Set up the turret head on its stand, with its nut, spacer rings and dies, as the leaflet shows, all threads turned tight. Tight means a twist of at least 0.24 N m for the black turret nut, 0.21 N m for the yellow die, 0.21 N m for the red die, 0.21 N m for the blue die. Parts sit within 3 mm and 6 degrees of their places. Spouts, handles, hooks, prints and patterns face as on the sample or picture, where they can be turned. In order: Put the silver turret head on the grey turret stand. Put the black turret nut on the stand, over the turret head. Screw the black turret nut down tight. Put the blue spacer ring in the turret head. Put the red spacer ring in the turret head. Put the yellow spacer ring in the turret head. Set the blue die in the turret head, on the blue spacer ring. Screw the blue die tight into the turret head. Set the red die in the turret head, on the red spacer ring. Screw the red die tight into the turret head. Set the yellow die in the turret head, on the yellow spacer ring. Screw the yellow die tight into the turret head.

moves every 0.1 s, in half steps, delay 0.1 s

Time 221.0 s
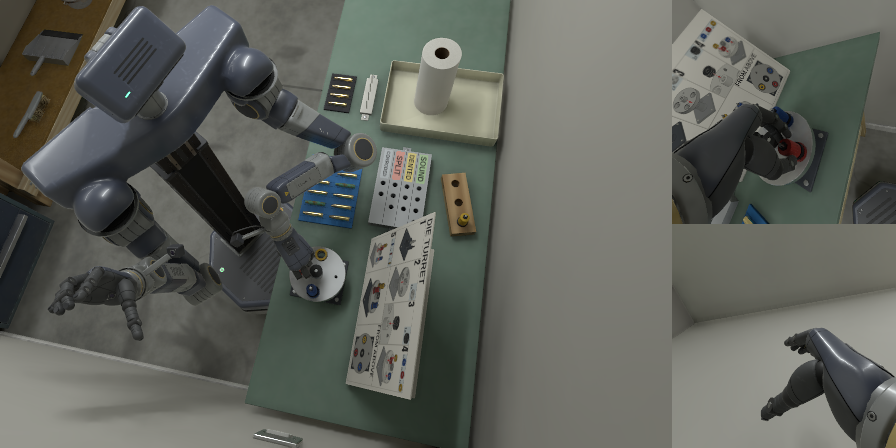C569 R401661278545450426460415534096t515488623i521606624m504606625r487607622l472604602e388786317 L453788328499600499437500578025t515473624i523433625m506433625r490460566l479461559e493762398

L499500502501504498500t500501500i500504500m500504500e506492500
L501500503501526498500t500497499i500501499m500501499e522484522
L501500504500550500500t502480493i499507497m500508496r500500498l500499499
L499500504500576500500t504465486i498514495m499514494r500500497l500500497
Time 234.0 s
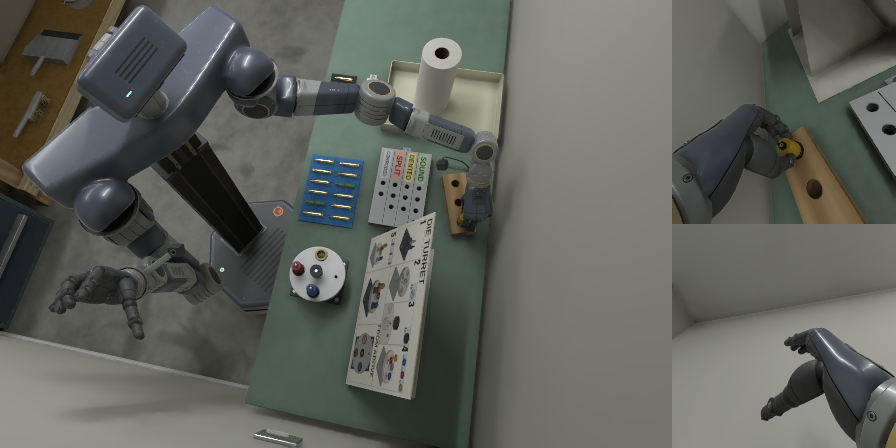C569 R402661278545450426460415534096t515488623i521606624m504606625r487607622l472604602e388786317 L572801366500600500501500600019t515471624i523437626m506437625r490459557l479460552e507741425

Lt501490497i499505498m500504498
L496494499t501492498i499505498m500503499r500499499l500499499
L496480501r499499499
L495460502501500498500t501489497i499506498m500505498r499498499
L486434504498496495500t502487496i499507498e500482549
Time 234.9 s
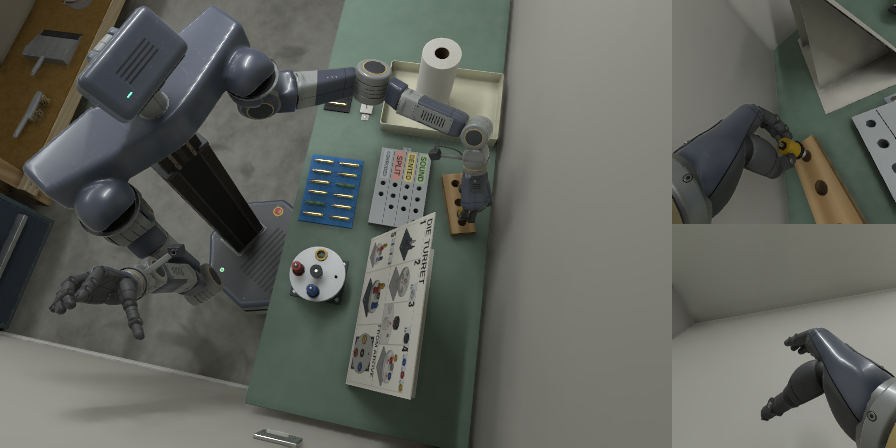C569 R402661278545450426460415534096t515488623i521606624m504606625r487607622l472604602e388786316 L568784367508600497495503600020t515471624i524436625m507436625r490457556l478458551e504738441

L423430516487484483500e454498590
L410432516486482485500t501487497e447496587
L401438512487482487500t501488497i499507498e447498575
L394450502489484490500e452500560
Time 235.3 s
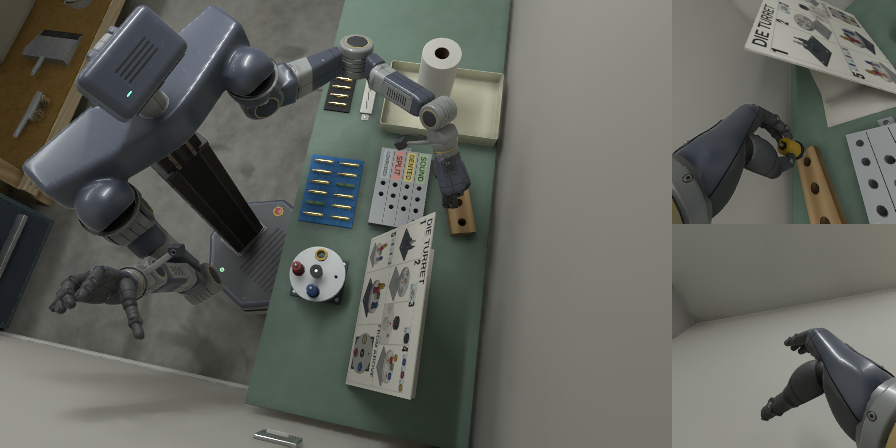C569 R402661278545450426460415534096t515488623i521606624m504606625r487607622l472604602e388786317 L553770371522597490483514598019t515471624i524437626m507436625r490457556l478458551e494739462

L391464490488484492500t501489497i499506498m499505498e460500541
L391478479491482495500t501490497m499504498
L392490469492482499500
L395504462494482504500
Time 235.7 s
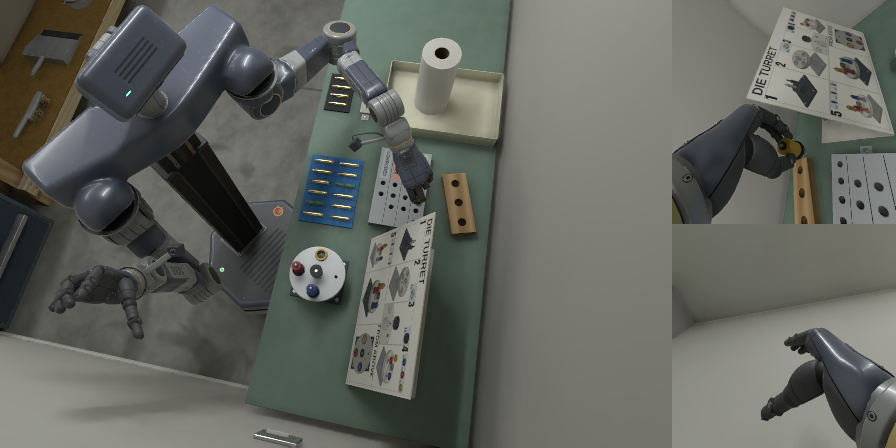C569 R402661278545450426460415534096t515488623i521606624m504606625r487607622l472604602e388786317 L530762369530594486472523593020t515471624i524437625m506436625r490457556l478458551e484739472

L397512456496482507500t501488497m500505498
L402516454497482509500t502485496i499508498m500506498
L405518451498482512500
L405520451501480515500e560520398
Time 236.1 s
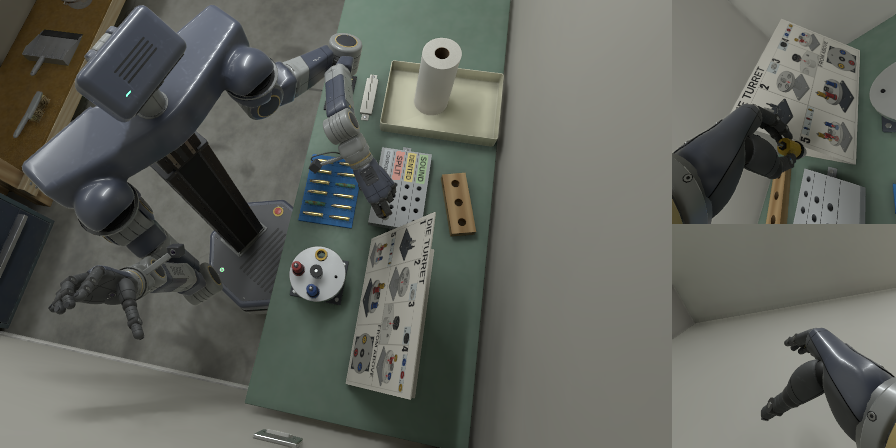C569 R402661278545450426460415534096t515488623i521606624m504606625r487607622l472604602e388786317 L508764360528595486458525587019t515471624i524437625m506437625r490457556l478458551e489746464

L407522451504480518500t501486496
L407524451506480521500t501487497i498507498m500505498
L407526451507482522500t501488497
L414530454507482522500t501489497e511518364
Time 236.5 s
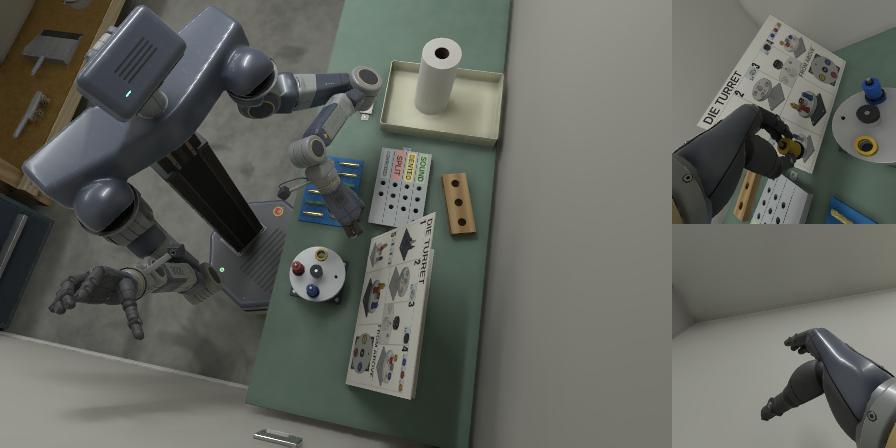C569 R402661278545450426460415534096t515488623i521606624m504606625r487607622l472604602e388786317 L487770348517598492443516580019t515471624i524437626m506436625r490457556l478458551e500751438

L423534459508482520500t501490497i499506498m500504498e496518382
L441534469509488516500e488520418
L465530484505492510500t501491498m500503499e488518462
L485520495502496507500t501489497m500504499
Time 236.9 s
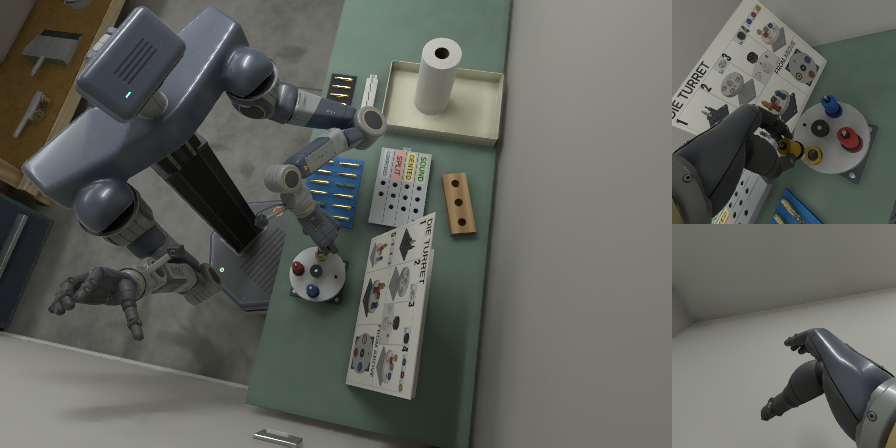C569 R401661278545450426460415534096t515488623i521606624m504606625r487607622l472604602e388786317 L470778339503600499432502573020t515471624i524437625m506436625r490457556l478458551e501755413

L494508500t501487496i499507498m500505498
hold
Lt501486497i499508498m500506498
hold
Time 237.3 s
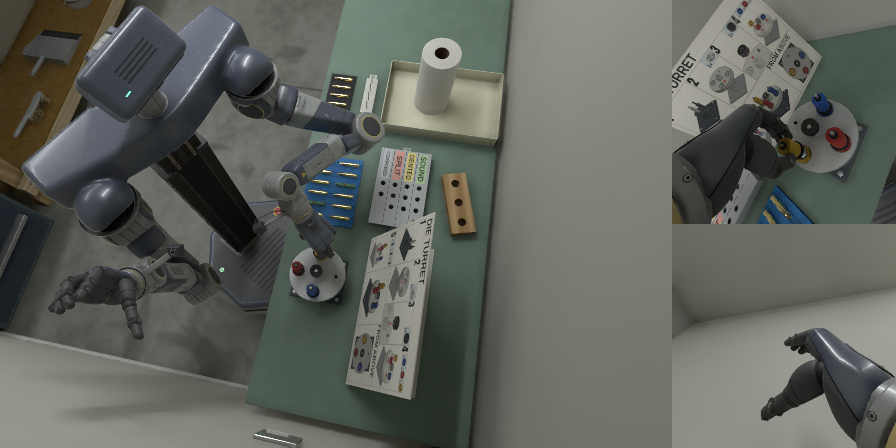C569 R402661278545450426460415534096t515488623i521606624m504606625r487607622l472604602e388786317 L468781339499600500430500572019t515471624i524437625m506436625r490457556l478458551e499757412

hold
L499498502t501488497
L501498503t501491497i498506498m500504498
L501498503t501493498i499505499m500503499
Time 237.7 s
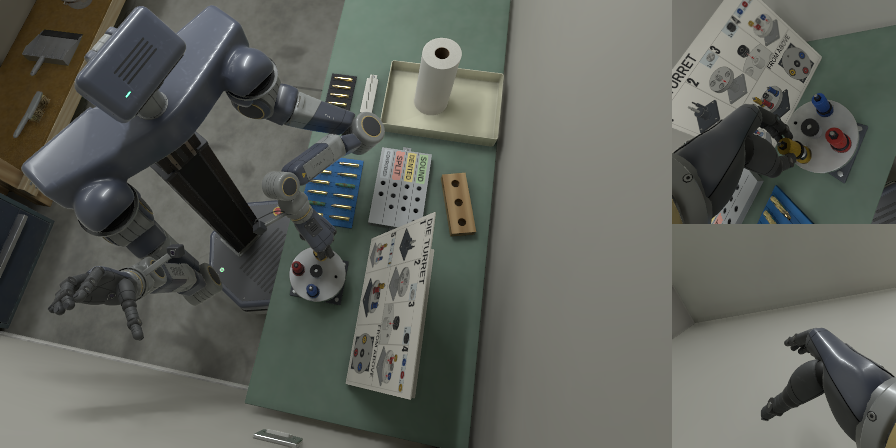C569 R401661278545450426460415534096t515488623i521606624m504606625r487607622l472604602e388786317 L468781338500600500431500572019t515471624i524437626m506436625r490457556l478458551e499757412

Lt501495499i499504499r500500501l500500501
Lt501493498r500501502l501500502
hold
Lm500502499
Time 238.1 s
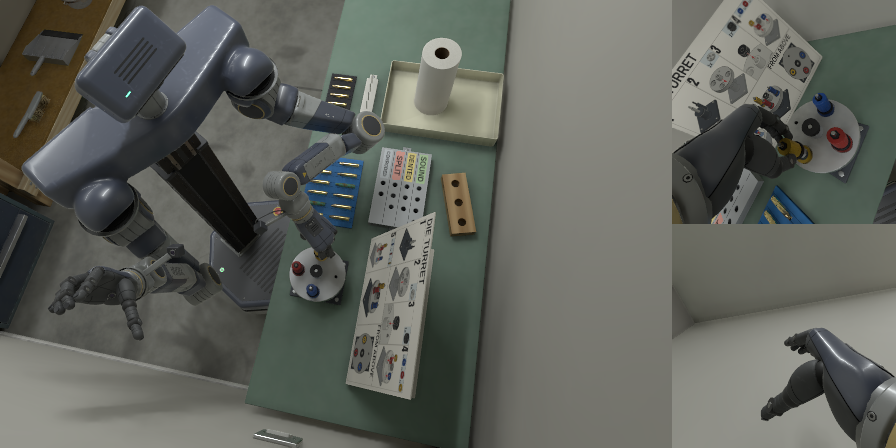C569 R402661278545450426460415534096t515488623i521606624m504606625r487607622l472604602e388786317 L469781339500600500431500572020t515472624i524437626m506436625r490457557l478458551e499757412

Li499505498m500503499e485524501
Lt501491498i499506498m500504499r500500499e468546500
Lt501489497i499507498m500505498r500499499l500500499e460552499
Lt501487497m500505498r500499498e458550498
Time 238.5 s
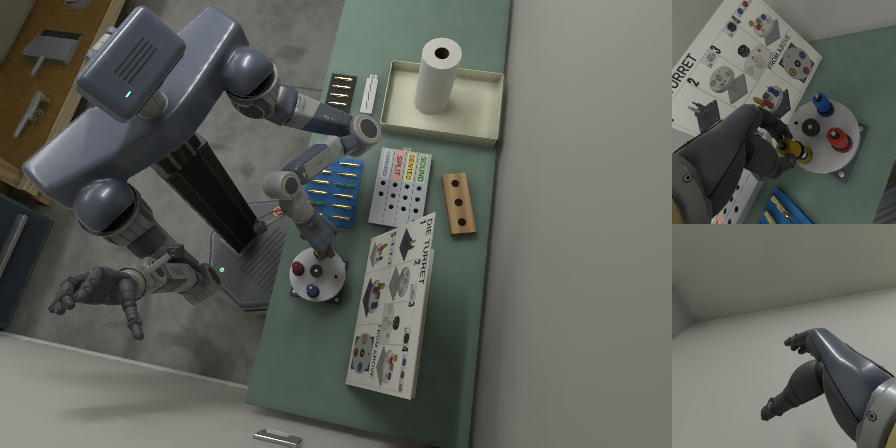C569 R402661278545450426460415534096t515488623i521606624m504606625r487607622l472604602e388786317 L469781339499600500431500572020t515471624i524437625m506436625r490458558l479458552e496762412

Le456548498
Lt501488497e467534497
Lt501489497
L499498502t501490497m500504498
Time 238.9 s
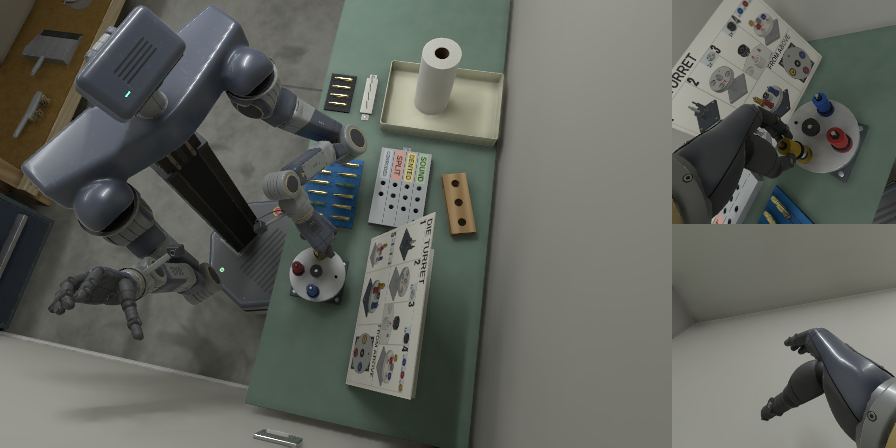C569 R401661278545450426460415534096t515488623i521606624m504606625r487607622l472604602e388786317 L468781339499600500431499572020t515471624i524437626m506436625r490457556l478458551e487772412

Lt501491498i499506499m500504499
Lm500503499
hold
L499500502t501492498i498505498
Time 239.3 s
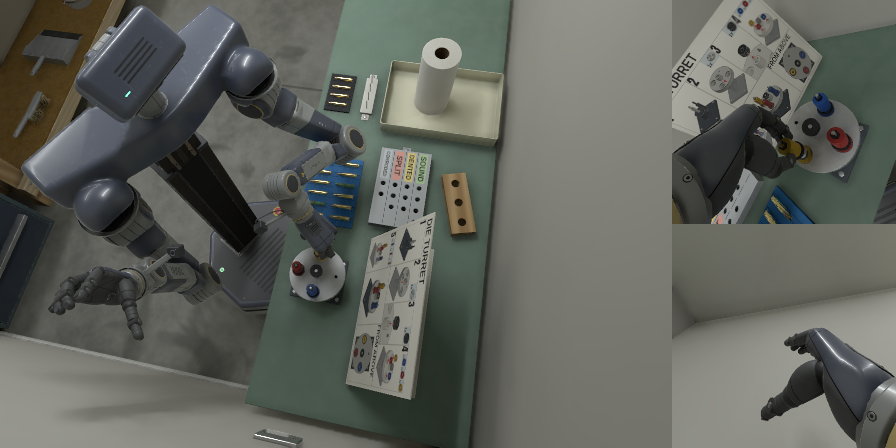C569 R402661278545450426460415534096t515488623i521606624m504606625r487607622l472604602e388786317 L469781339500600500431500572020t515471624i524437626m506436626r490457556l478458551e487772412

L501504503t501494498i499504498m500502499r500500501
L501508504t501495499r500501502l501501501
L499510504t501494499l501501502
L499510502t501490498i499506499m500504499
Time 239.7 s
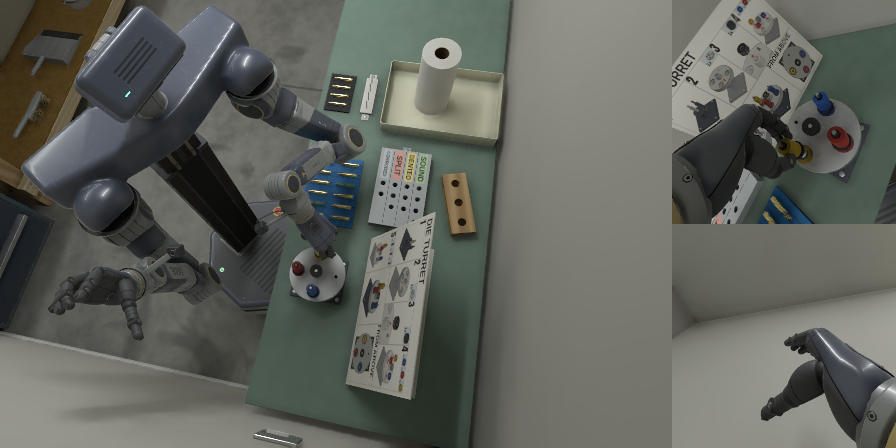C569 R401661278545450426460415534096t515488623i521606624m504606625r487607622l472604602e388786317 L469782339500600500431500572021t515472624i524437625m506436625r490457557l478459552e487773413

L499512502499500497500t502486496i498507498m500505498r500500499l500499500
L497512501r500499498l500499499
L497512501500500500500t501489497
L499512502t501491497i499507498l500500499
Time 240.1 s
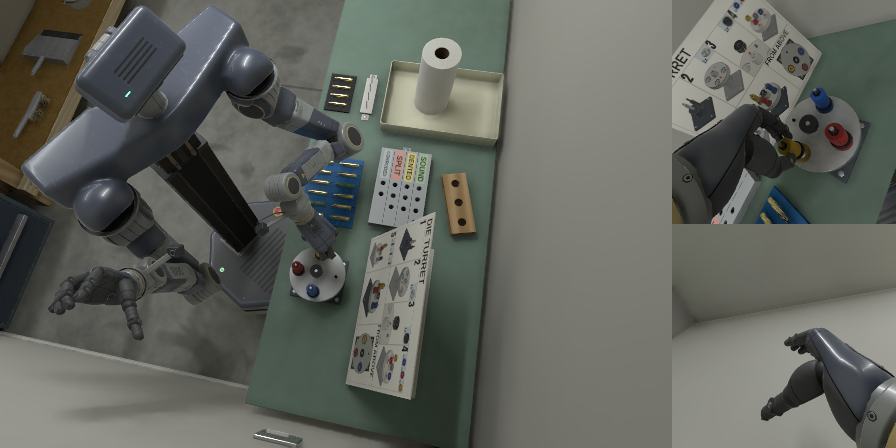C569 R402661278545450426460415534096t515488623i521606624m504606625r487607622l472604602e388786317 L469785339501600500431501572020t516471624i524436626m506436625r490458557l478459552e485774416

L497510501t501491498m500504499
L497506501t501490498
Lt501488497
hold
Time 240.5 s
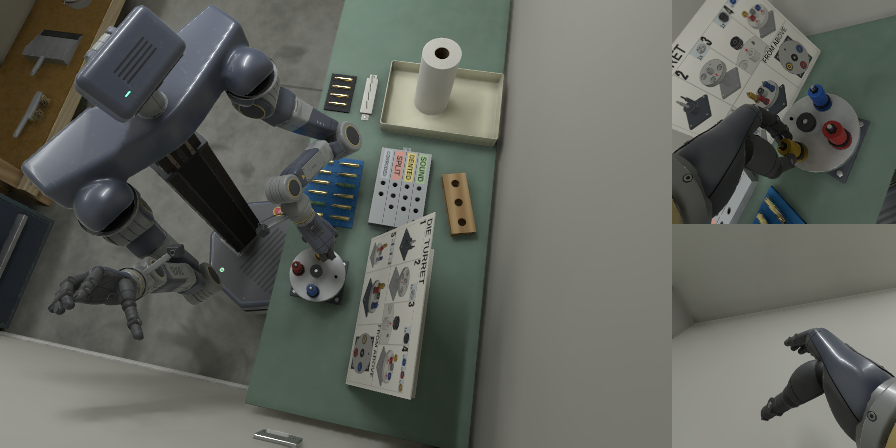C569 R401661278545450426460415534096t515488623i521606624m504606625r487607622l472604602e388786317 L469787339500600500431500572020t516472624i524437625m506437625r490457557l478459551e484775417

Lt501489497
hold
L499502502500512500500t500495499i500503499m500502499
L499502502500532500500t500499500i500500501m500501500
L499502502500560500500t500499500i500501500e519482557
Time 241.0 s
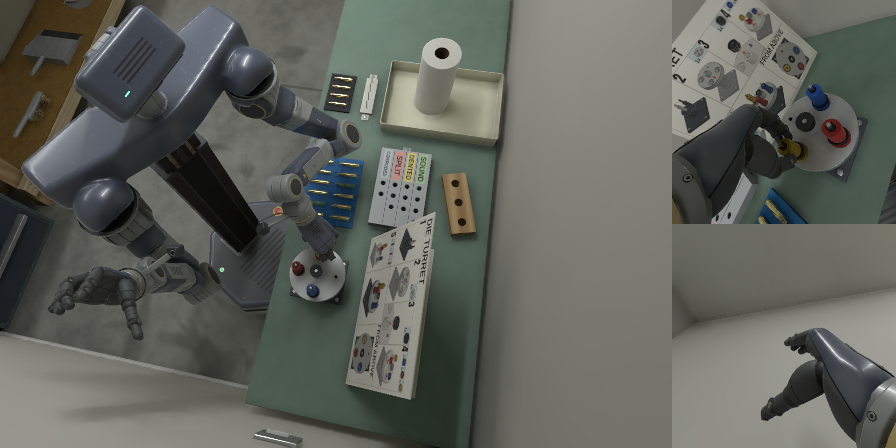C569 R401661278545450426460415534096t515488623i521606624m504606625r487607622l472604602e388786317 L469787339500600500436500577020t515472624i524437625m506437625r490457556l478459551e484775418

L497502501500586500500t500499500i500501500
L497500501500600500500m500501500
L499500502500604500500
L499498502499604502500
